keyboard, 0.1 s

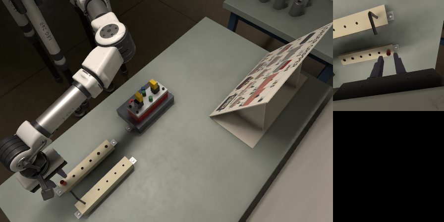R -343 742 195, 1 100 0, -67 1 -74, 28. Base. Camera 823, -1 87 50, 100 2 0

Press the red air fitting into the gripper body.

> f8
